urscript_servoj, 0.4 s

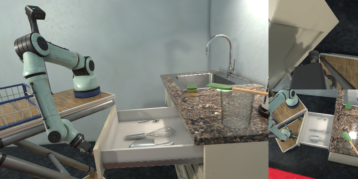R joints 146 66 14 108 73 30 -125, 61 -448 18, 47 -48 -74, -88 -20 -43, 40. Camera -257 -1127 509, 63 73 -26, 73 -67 -10
servoj([2.5418, 1.1452, 0.2530, 1.8846, 1.2693, 0.5311, -2.1762])
rq_move(0)

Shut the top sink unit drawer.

servoj([2.5294, 1.1496, 0.2662, 1.8839, 1.2875, 0.5156, -2.1798])
